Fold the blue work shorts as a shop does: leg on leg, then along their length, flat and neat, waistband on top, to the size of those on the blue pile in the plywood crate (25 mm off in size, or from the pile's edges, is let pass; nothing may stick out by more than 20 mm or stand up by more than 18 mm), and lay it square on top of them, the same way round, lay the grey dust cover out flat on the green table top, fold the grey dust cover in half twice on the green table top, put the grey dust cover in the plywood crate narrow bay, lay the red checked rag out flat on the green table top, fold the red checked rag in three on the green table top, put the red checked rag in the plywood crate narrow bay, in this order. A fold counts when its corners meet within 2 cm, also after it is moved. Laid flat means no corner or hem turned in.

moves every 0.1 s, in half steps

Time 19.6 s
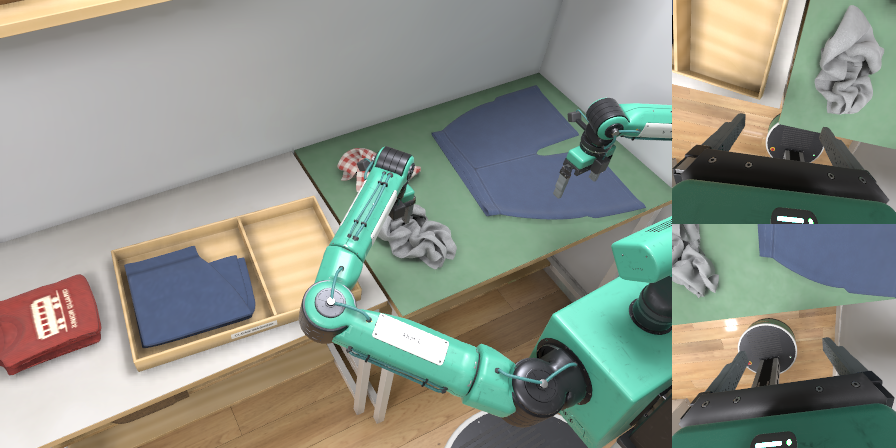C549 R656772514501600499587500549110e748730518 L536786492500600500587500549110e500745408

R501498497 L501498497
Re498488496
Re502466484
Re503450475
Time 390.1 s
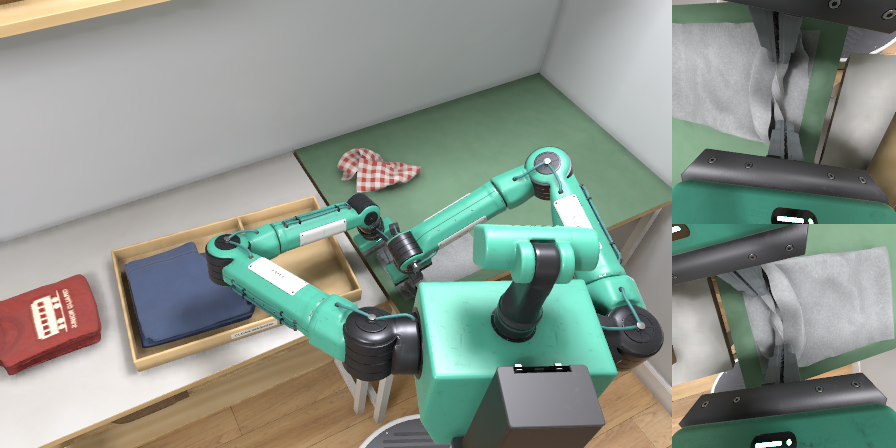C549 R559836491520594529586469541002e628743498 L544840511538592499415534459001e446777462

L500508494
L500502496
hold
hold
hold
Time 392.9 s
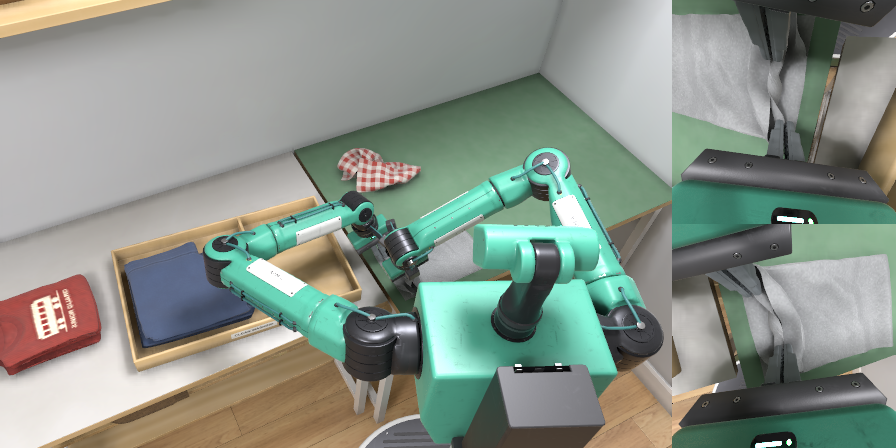C549 R558837494520594529586469541002e627744498 L540841513538593499415534460013e445777461

hold
L499496498
hold
hold
L501496497
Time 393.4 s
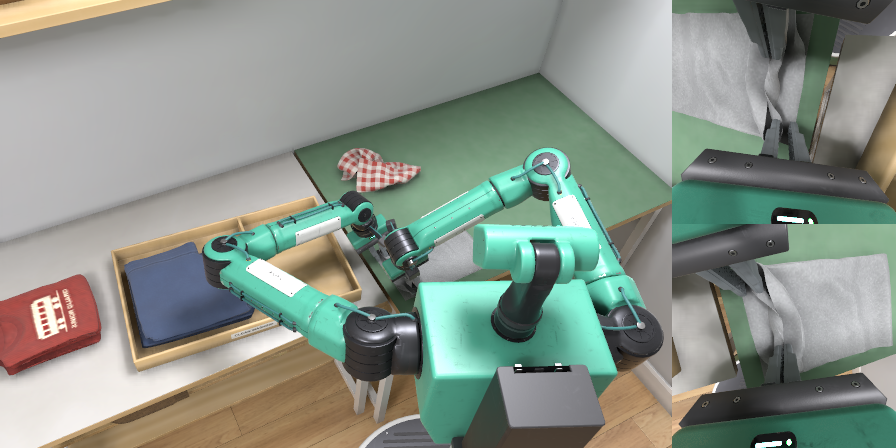C549 R558836494520594529586469541002e627744498 L540841513538593499415534460013e445777460

L498494496
L496492495
L491492495
L488492492
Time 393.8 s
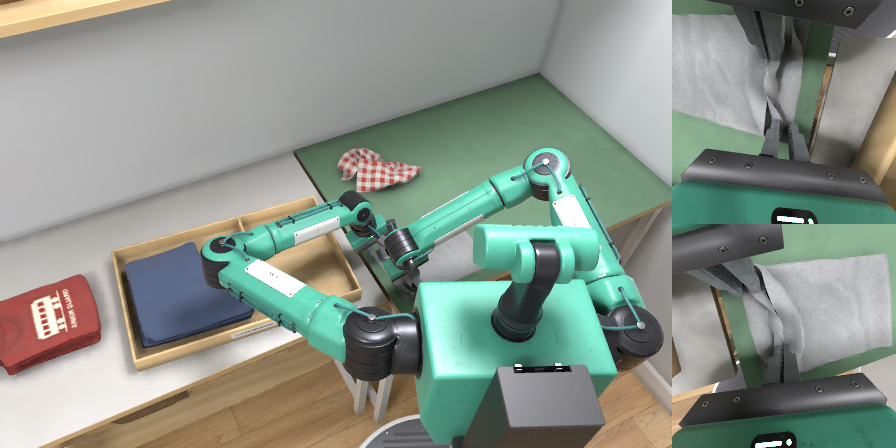C549 R558836494520594529586469541002e627744498 L539840513538593499415534460013e444776459

L485488491
L485482491e489486489
L488476492
L493472494
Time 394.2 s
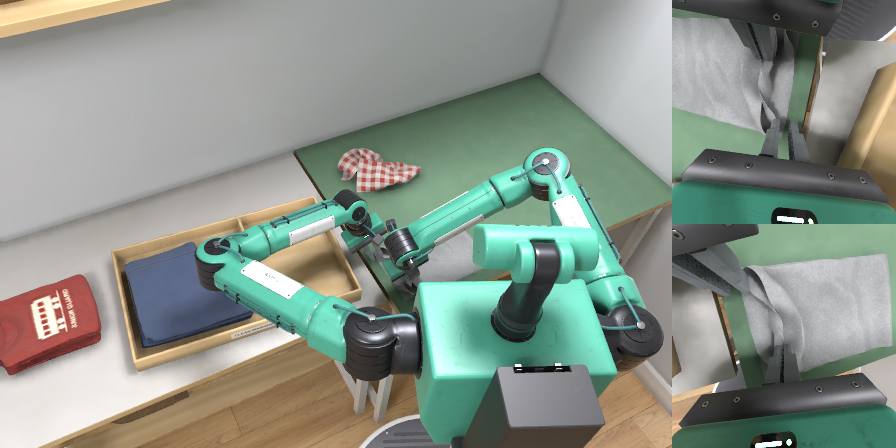C549 R558836494520594529586469541002e627744498 L536837511538593499415534460013e441774457

L496470495
L498470496
L499472498
L501480497
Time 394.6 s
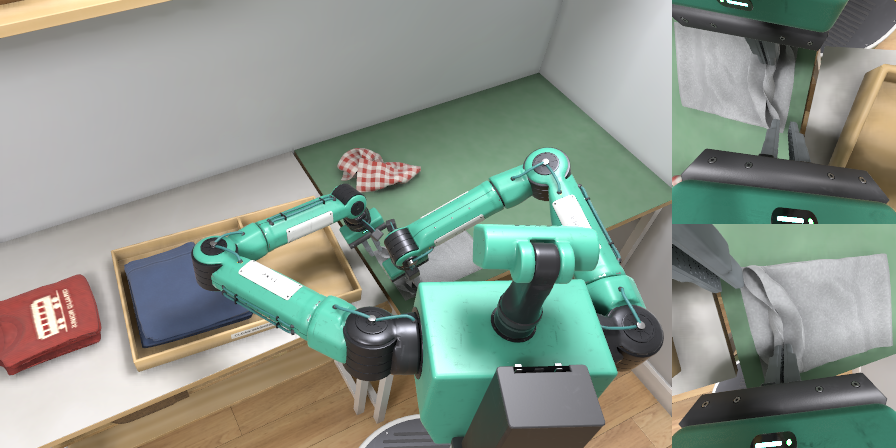C549 R558836494520594529586469541002e627744498 L535831511538593499415534460013e440772456

L501488497
hold
hold
hold
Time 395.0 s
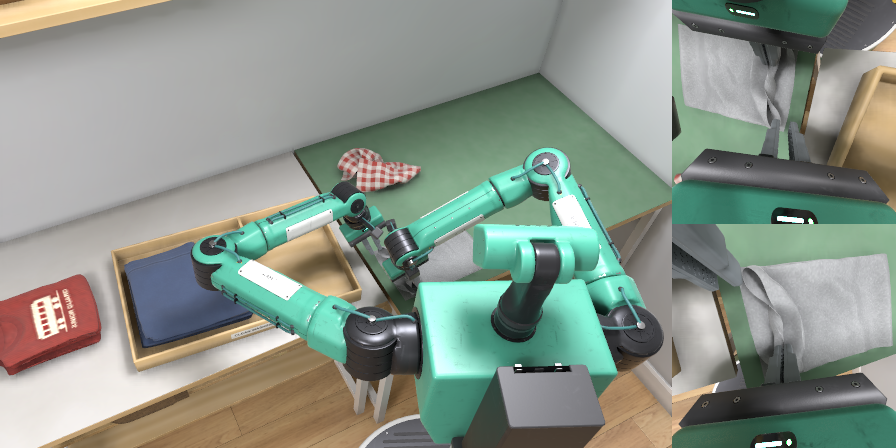C549 R558836494520594529586469541002e627744498 L535829511538593499415534460013e440771456

R505496502498498505500 L503494497498494501500
R510494509494496511500 L502490495496488502503
R515492515491494519500 L503486492494480502500
R517490521487492525500 L504482488492474501493
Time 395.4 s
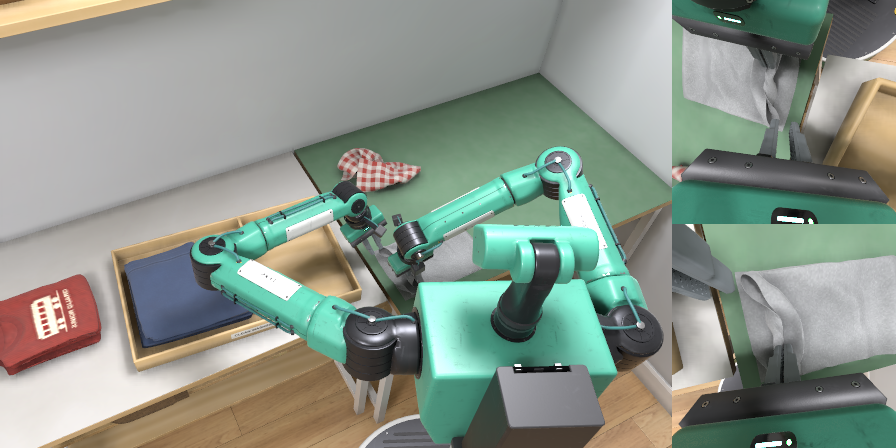C549 R559836497510596525587479545002e635744499 L535828510537593500420532450016e440771456

R517488521485492528500 L503482486492470501500
R517490519486492530500 L505484485492470501500
R514490518486492530500e586518499 L505486485491468504500e498488501
R514488518486492530500 L506488484491470504500
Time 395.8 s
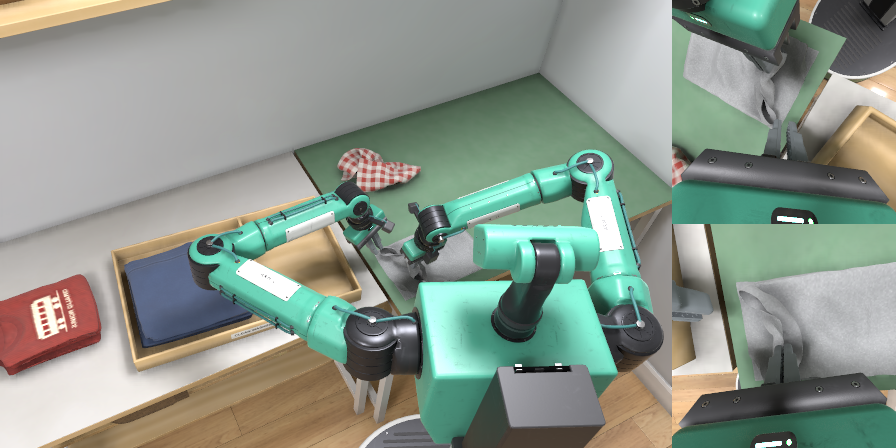C549 R562834501489598514586503551002e653747500 L535825507535593503433527431009e439769454

R513488516485492528500 L508490484492470501500
R512490512485490528500 L508492482492470501497
R508490510485490528500 L508494482490470502500
R507492506486492530500 L509494481491470504495
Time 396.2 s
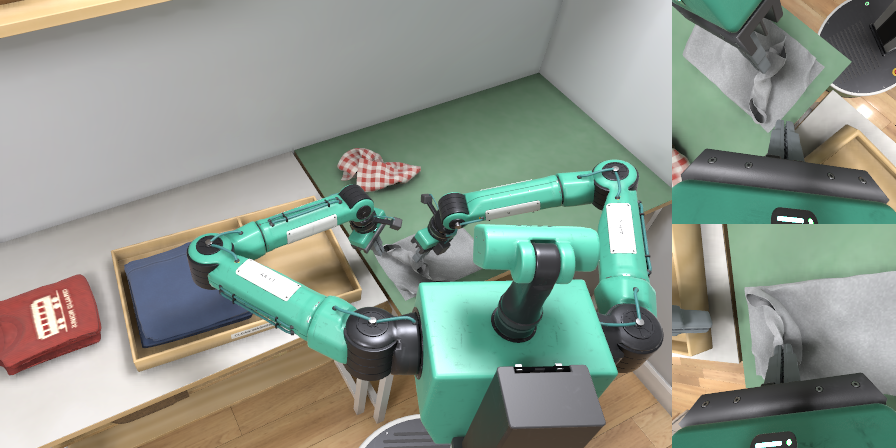C549 R564832504469595502579525555002e669753498 L537823504534594504450522416000e439768454

R503494503486492530500 L511496480493470503500
R502494499487492527500 L511496480492470501500
R500494500491494519500 L511498480492470501500
R499496498494498511500 L511500480491470499500
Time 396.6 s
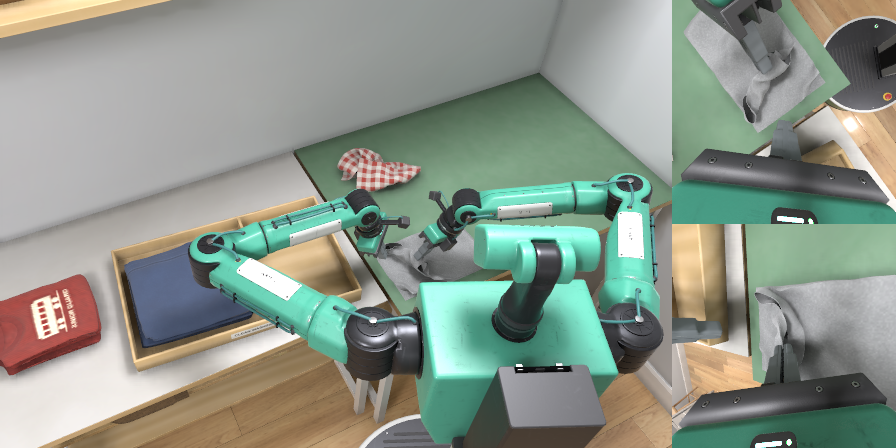C549 R564831504454588493571542556002e679761495 L539823500531595506469516406000e439768455

R499498498 L515502479493468499500
L518504480493468499500e506498508
L519506479493468499500
L522508480493468499500
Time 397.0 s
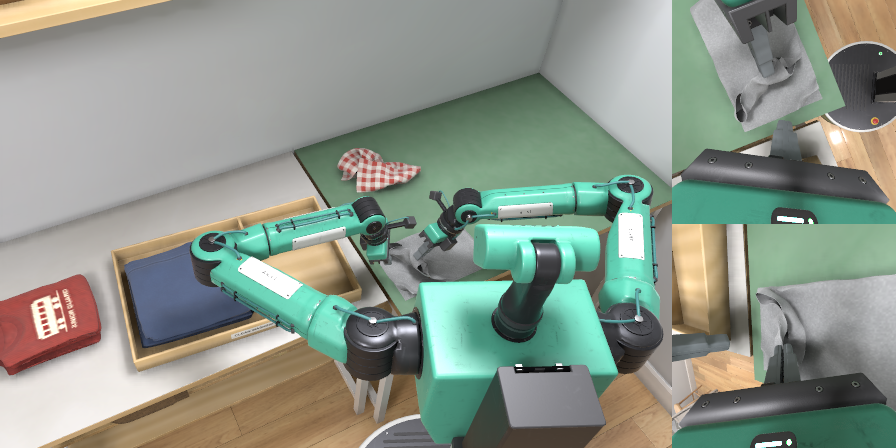C549 R564831504453588493571543556002e680762495 L542825496531595509492511401000e440768456

L526512479493470499500
L528514478493470499500
L528516478493468499500
L529516477493468499500
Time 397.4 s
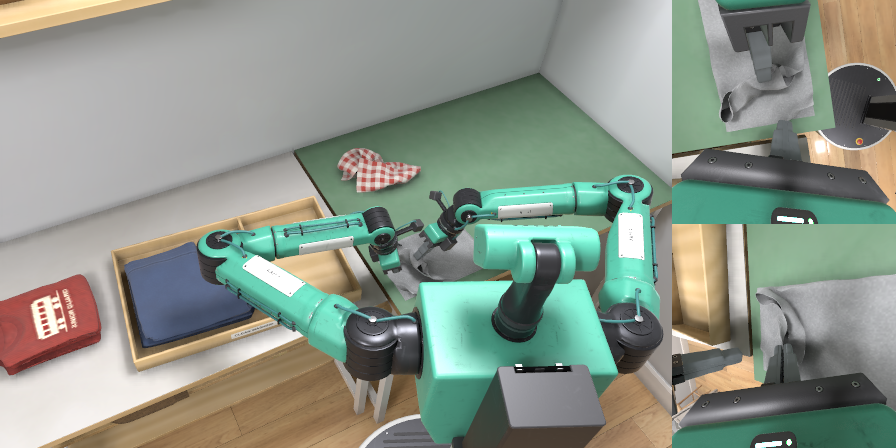C549 R564831504453588493571543555002e680762495 L547827492530595510512507401000e443771459

L531518476493468499500
L533520475493470499500
L531520476495472498500
L527518480496474500500
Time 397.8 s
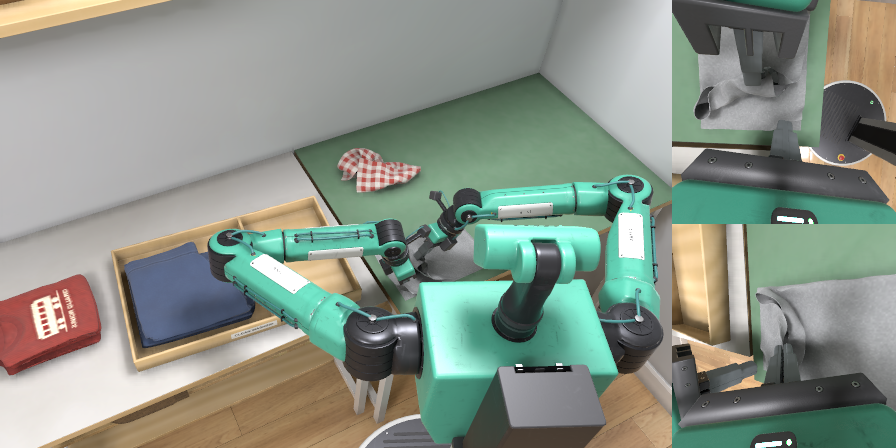C549 R564831504453588493571543556002e680762495 L554832488529595512533502406000e447775464

L520514485496480500500
L516510487497488499500
L508504492500494500500
L503500497500498500500
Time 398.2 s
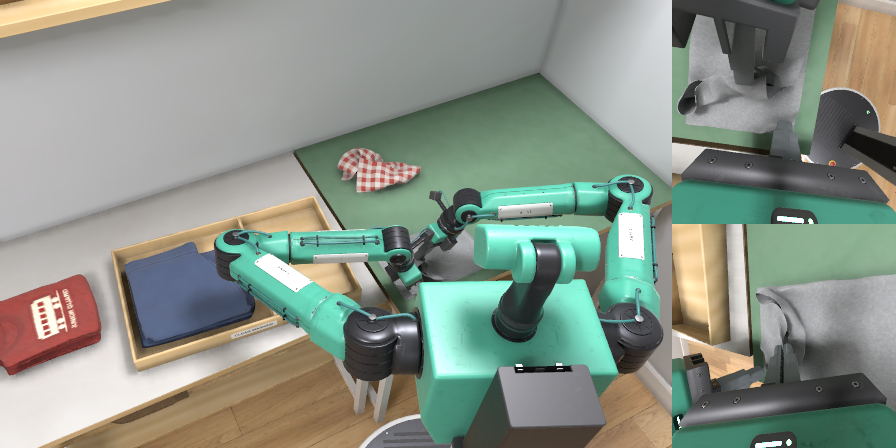C549 R564831504453588493571543556002e680762495 L557834486528595514543500410000e450778466

hold
hold
R504498500 L499496498498494501500
R508496503 L497494499496488502510
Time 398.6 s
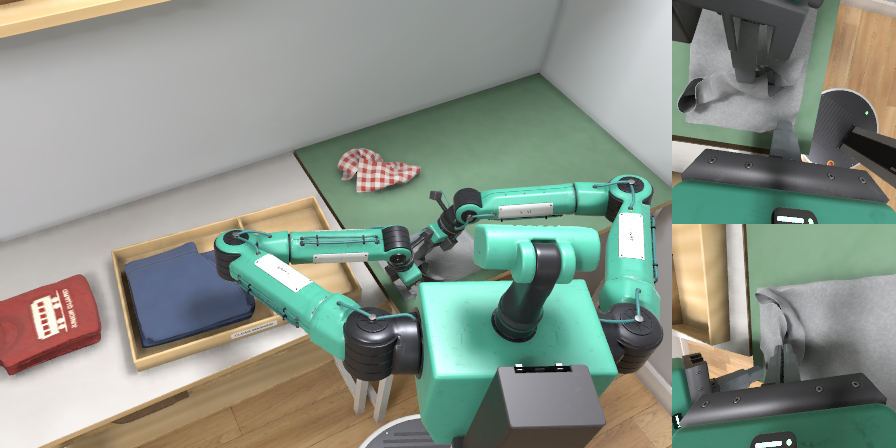C549 R564831504453588493571543556002e680762495 L556834486527595513546499411001e450778466

R512494508 L495492498494480502507
R513494510 L491492499493472503500e502492504
R515494511 L491492499493470503500
R515494511 L491492499493470503506
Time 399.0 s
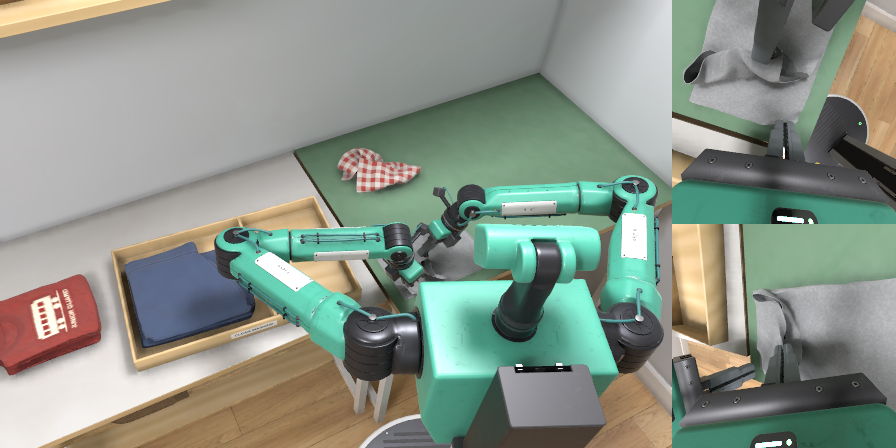C549 R567830507453588493571543556002e682762494 L555833486523596513562496422004e450777467

R515494509499498503500 L491494499490468502500
R512494508 L491496499490468502507
R512496508 L491496499491470504500
R510494509 L494496500493470503503
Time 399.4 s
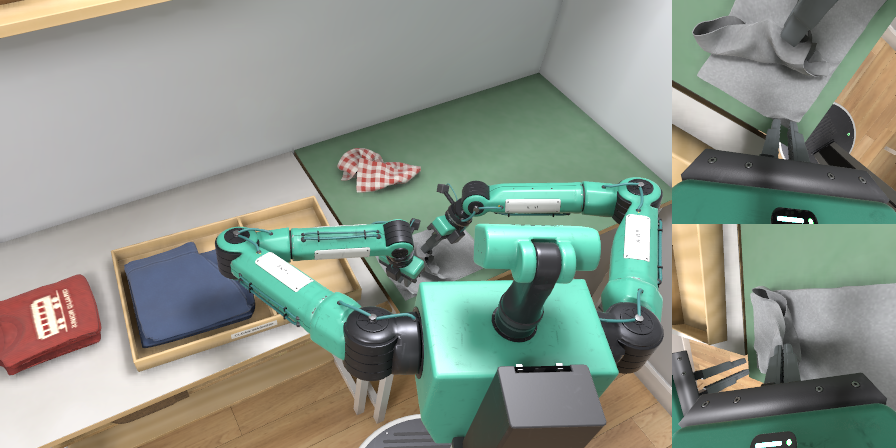C549 R569829509452587492570544556002e684763493 L552832486519598511578492438015e451777467

R509494507 L494496500493470503500
R509496507 L494498500491470504500
R508496503 L494498500491468504500
R505496502 L496498502492468501505
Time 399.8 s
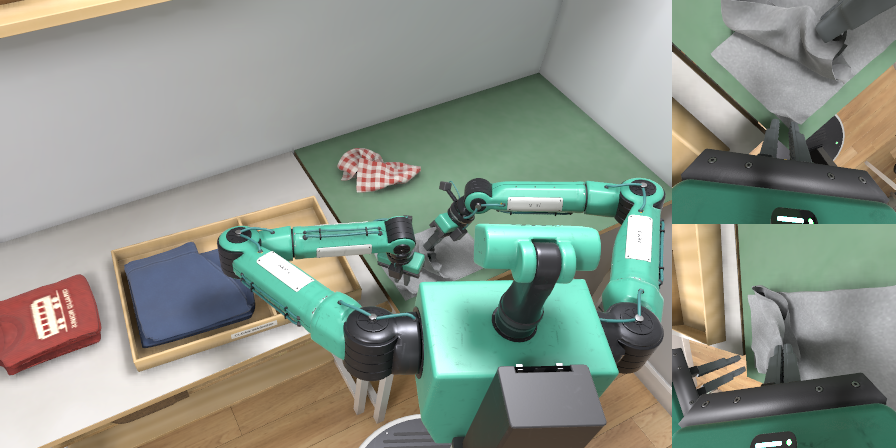C549 R571828511452587492570544556002e686763493 L551832487514599509590491458020e452778468

L496498502492470501500e504498505
R502498499 L496500502493470503500
R502498499 L496500502493468505500
L499500503495468504504
